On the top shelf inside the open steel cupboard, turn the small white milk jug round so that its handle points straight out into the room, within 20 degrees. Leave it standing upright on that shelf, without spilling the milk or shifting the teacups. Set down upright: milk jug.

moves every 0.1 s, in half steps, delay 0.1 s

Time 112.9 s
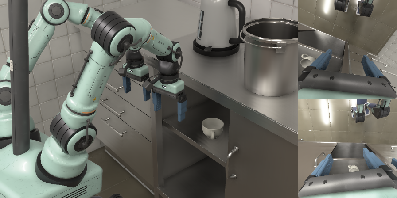C530 R512689554500600500425500566094e476594499 L482702612500600500425500566094e417609598

hold
R500502500
R500506500 L500498500
R500512500e500512500 Le496508499
R500520500e500520500 Le493514498
R500526500e500528500 Le491520496
R500530500e500534500 Le489524497
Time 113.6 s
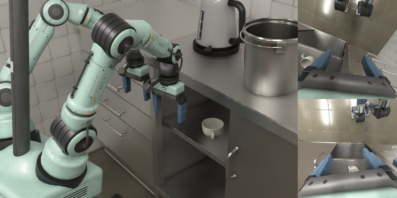C530 R512691554500600500425500566094e476595499 L482702612500600500425500566094e416610597

R500538500e500540500 L500498500e487528497
R500544500e500546500 Le485534498
R500550500e498552501 Le484538496
R500554500e498556501 Le484542496
R500556500e498560501 Le483546498
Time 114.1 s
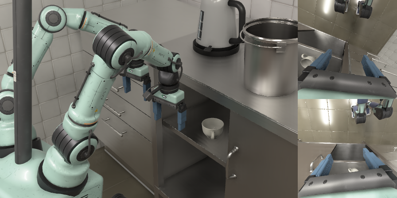C530 R512699554500600500425500566094e476603499 L482702612500600500425500566094e414616597

R500558500e500562500 Le483548498
R501560502e500562500 Le485550500
R500560500e500562500 Le487550499
R502558499e500560500 Le488550501
R500556500e500558500 L500500500e490548501
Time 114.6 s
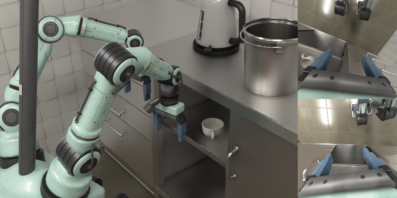C530 R512711554500600500425500566094e476614499 L482702612500600500425500566094e411625597

R500554500e500556500 Le492548502
R500552500e498554501 Le492546502
R500548500e498550501 L500502500e494544502
R500542500e498542501 Le496538501
R500536500e501534502 Le496530501
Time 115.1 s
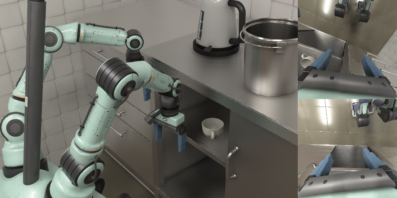C530 R512721554500600500425500566094e476625499 L482702612500600500425500566094e409634597

R500530500e501526502 Le498522501
R500524500e502520501
R500518500
hold
hold
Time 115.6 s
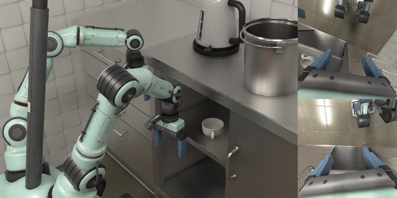C530 R512726554500600500425500566094e476631499 L482702612500600500425500566094e409639597

hold
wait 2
R501502502500502500500
R503504510504508499500
R504510524508516500500
R508514539514528498500
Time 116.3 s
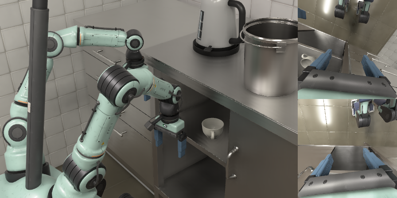C530 R512727555500600501426500567094e476631500 L482702612500600500425500566094e409639597

R512518555521540501500
R516522570527552501500
R522524583532564504500
R527526594539576506500
R533524603544586511500
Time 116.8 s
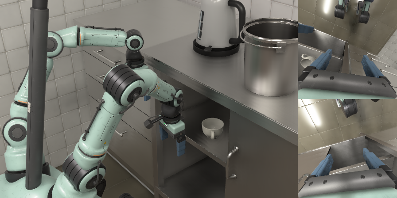C530 R515731567502599516450487586094e480632503 L482702612500600500425500566094e409639597

R541522609550596518500
R550518611556604525500e544528526
R560514608560610532500e551534520
R571506605566618538500e555538514
R584498598572626545500e558542509
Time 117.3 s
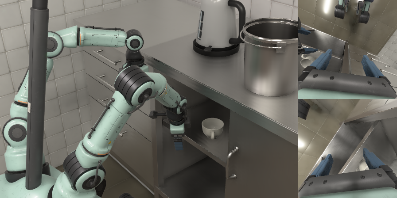C530 R523735587509589544514455588094e487636509 L482702612500600500425500566094e409639597

R590490584575622549500
R598484565578620552500
R605478547578616554500e554546492
R612476524578610552500e550546487
R612472508577602550500e545544484
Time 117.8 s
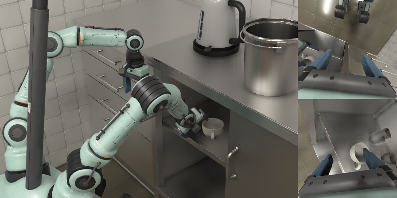C530 R539734601528569567577442527094e498645510 L482702612500600500425500566094e409639597

R609472490574594547500e540540479
R602474477571586543500e536538478
R593476469565576537500e531534477
R580480466558564530500e526530481
R566484466547552523500
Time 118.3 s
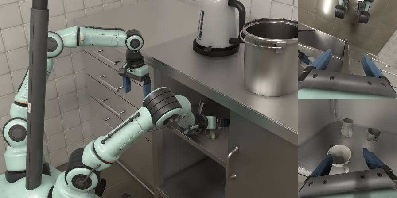C530 R561728599557545569582478447094e505652507 L482702612500600500425500566094e409639597

R550488470538538517500
R534492479526526512500
hold
hold
hold
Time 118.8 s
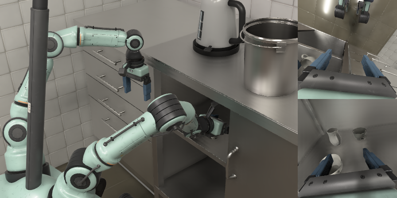C530 R569726595567538564569500427094e508656504 L482702612500600500425500566094e409639597

hold
R500500500
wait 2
R503498510
R508498523501500498500
R515496550505500495500
R524494574508500492500
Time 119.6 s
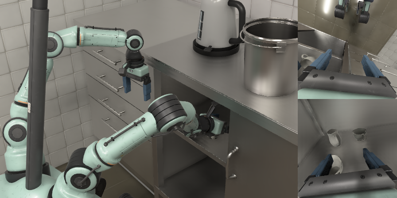C530 R570726596568537564569500427094e509657504 L482702612500600500425500566094e409639597

R529492596510500491500
R532490607510500489500
R534488613510500489500
R534490615510500489500
R534490615511500489500
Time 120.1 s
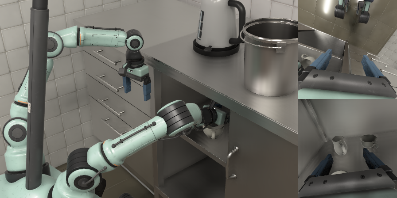C530 R576724615570528566569500427094e515667514 L482702612500600500425500566094e409639597

R533490609510500489500
R526492590508500492500
R518492568506500492500
R511496541
R506496521
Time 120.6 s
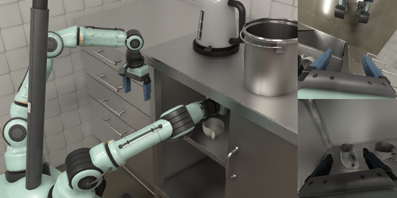C530 R582722634571520567569500427094e517680529 L482702612500600500425500566094e409639597

hold
hold
hold
R511500510
R522500521
R536502536
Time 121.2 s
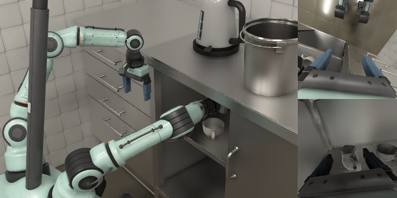C530 R583722636571519567569500427094e517682531 L482702612500600500425500566094e409639597

R547504545500498500500
R548510549
R547518544
R537522538
R533524531
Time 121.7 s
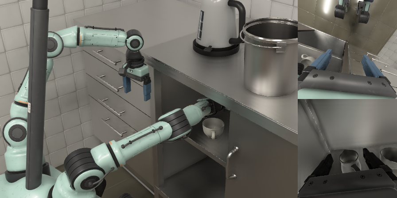C530 R591723644571519568569500428094e515691541 L482702612500600500425500566094e409639597

R525520524
R519516518
hold
R505504505
hold
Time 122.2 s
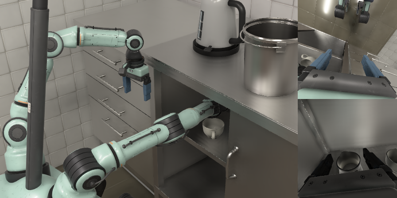C530 R596727648571519568569500428094e511700549 L482702612500600500425500566094e409639597

R501502502500500500460
R501502502500500500460
R500500500500500500460
R500502500500500500490
R500500500502500499490
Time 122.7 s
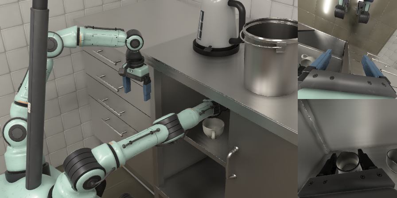C530 R596727649571520568569500428065e511701550 L482702612500600500425500566094e409639597

R500492500502500499490
R500484500
hold
R502484499
R500490500
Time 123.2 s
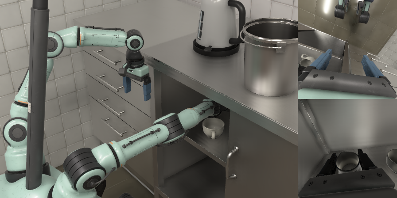C530 R596726649571519568569500428064e511700550 L482702612500600500425500566094e409639597

hold
hold
hold
hold
hold
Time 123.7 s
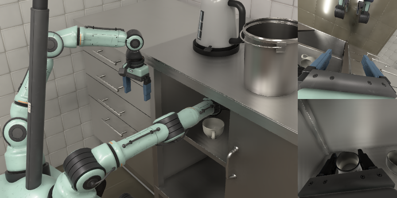C530 R596725649571519568569500428064e511699550 L482702612500600500425500566094e409639597

R497496497500506500500
R496496493500514500500
R491498488500524500500
R487498483500534500500
R484500479500542500500
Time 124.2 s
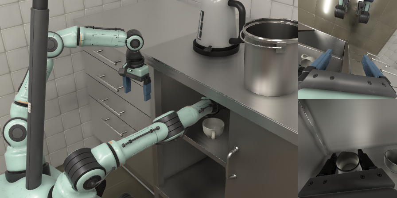C530 R596725648575519564565500424064e510698550 L482702612500600500425500566094e409639597

R484498477500548500500
R483500475500552500500
R482506478500550500500
R485510481498540501500
R488512487500528500500
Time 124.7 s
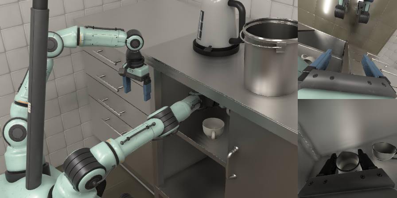C530 R593725644589519541542500409064e505698557 L482702612500600500425500566094e409639597

R494512491500516500500
hold
R499504498500504500500
hold
hold
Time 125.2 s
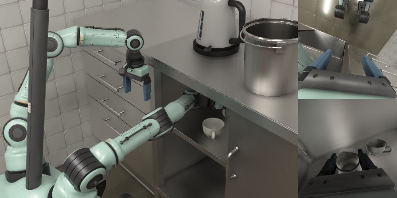C530 R591727642595519526527500404064e501702562 L482702612500600500425500566094e409639597

hold
hold
R500502500500500500530
hold
hold
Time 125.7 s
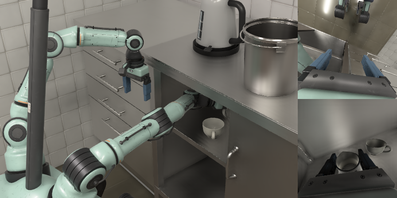C530 R591727642595519526526500404081e501702562 L482702612500600500425500566094e409639597

hold
R498498501
R494494500
R482488494500498500500
R468482488500494500500
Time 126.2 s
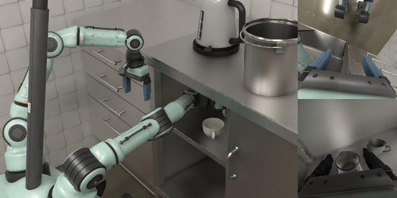C530 R591727642595519526526500404094e501702562 L482702612500600500425500566094e409639597

R453478477500490500500e535410443 Le498500501
R437476467500482500500
R425480451500476500500
R412486434500472500500
R404494420501470502500
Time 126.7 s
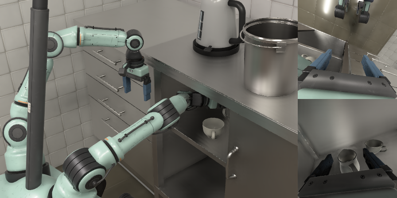C530 R582723638592519534534500406094e507686551 L482702612500600500425500566094e409639597

R400500413499472502500
R401506406499476502500
R402510404498482501500
R404512403500486500500
R409514406
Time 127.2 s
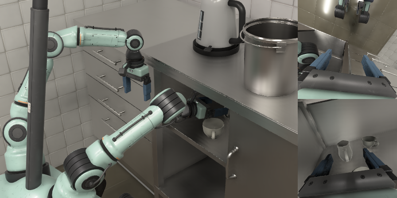C530 R563723621585519549550500414094e510667532 L482702612500600500425500566094e409639597

R419514414
R437512432
R457508453
R474504474
hold
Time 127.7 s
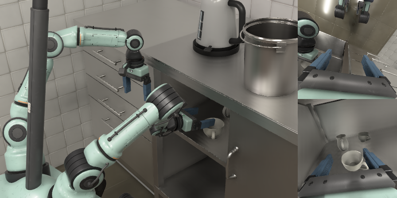C530 R548725606583519553554500416094e507659524 L482702612500600500425500566094e409639597

hold
hold
hold
hold
hold
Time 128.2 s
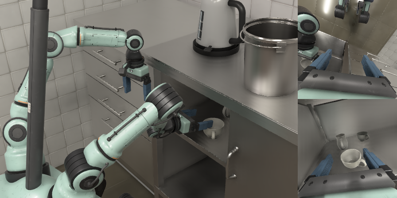C530 R547725604583519552553500415094e507658524 L482702612500600500425500566094e409639597

hold
hold
hold
hold
hold
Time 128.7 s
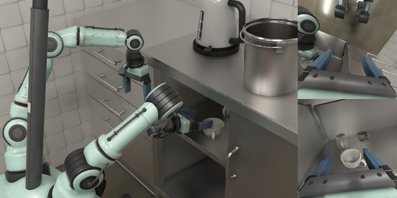C530 R547725604583519552553500415094e507658524 L482702612500600500425500566094e409639597

done
